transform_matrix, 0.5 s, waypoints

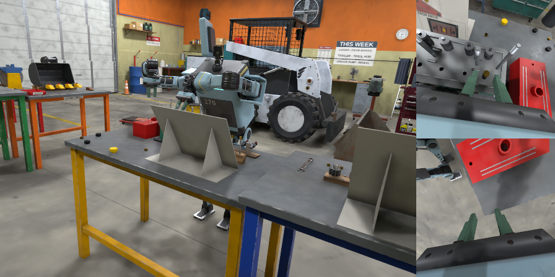R 377 -358 1007, 0 -1 -100, 99 -14 0, 40. L 474 -40 964, 67 0 -74, 0 -100 -1, 34. Base. Camera 1785 1018 1269, -81 -52 -27, -55 83 6
right matrix: 0.140 0.990 0.003 0.377 0.990 -0.140 -0.006 -0.358 -0.005 0.004 -1.000 1.007; gripper: 0.040
left matrix: 0.741 -0.005 0.672 0.474 -0.009 -1.000 0.003 -0.040 0.672 -0.008 -0.741 0.964; gripper: 0.034
base: 0.000 0.000 0.000

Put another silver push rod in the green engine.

right matrix: 0.142 0.990 0.002 0.376 0.990 -0.142 -0.006 -0.358 -0.006 0.002 -1.000 1.006
left matrix: 0.857 -0.007 0.515 0.482 -0.009 -1.000 0.002 0.002 0.515 -0.006 -0.857 1.024
